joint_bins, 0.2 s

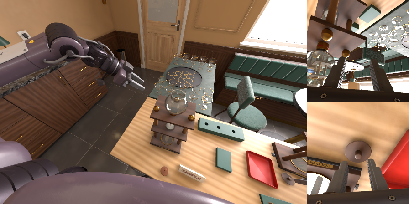R joints 67 82 -122 47 -26 38 69, 317 -738 70, 25 5 -97, -18 98 0, 32. L joints 118 71 -101 118 -53 28 83, 480 139 443, 24 -66 -71, 94 34 0, 40. Torso joints 777. Base. Head 11 49. Camera 130 13 745, 64 13 -76, 19 -98 0

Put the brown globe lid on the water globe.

104 114 132 113 152 135 148 74 128 128 128 128 128 128 128 92 128 128 128 128 128 128
